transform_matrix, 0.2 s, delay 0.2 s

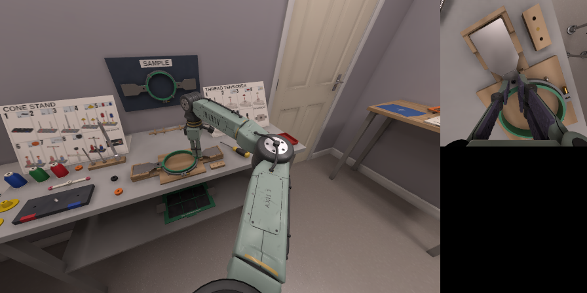R 795 181 38, 0 0 -100, -100 -3 0, 16. Base. Camera 243 10 482, 80 9 -59, 11 -99 0
matrix: 0.029 -1.000 0.000 0.795 -1.000 -0.029 0.002 0.181 -0.002 -0.001 -1.000 0.038; gripper: 0.016
base: 0.000 0.000 0.000

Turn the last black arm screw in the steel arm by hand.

matrix: 0.840 -0.542 0.000 0.790 -0.542 -0.840 0.001 0.178 0.000 -0.001 -1.000 0.037
